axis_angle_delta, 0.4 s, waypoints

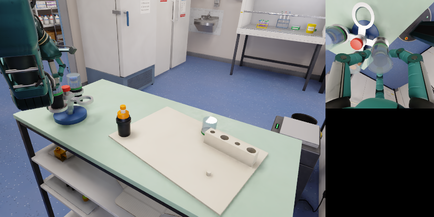R 385 348 199, 0 0 -100, -99 -12 0, 50, tips 0 -32 151, 29 17 151, -30 17 151. Base. Camera -122 -372 528, 78 39 -48, 46 -89 3

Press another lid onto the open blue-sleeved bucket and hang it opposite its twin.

position: -0.1 -0.1 -4.2; rotation: 0.98 0.17 0.04 0.4; gripper: 3.6; thumb: 0.0 2.4 -1.0; index: -3.2 -1.8 -1.7; middle: 3.2 -1.8 -1.7
base: 0.0 0.0 0.0
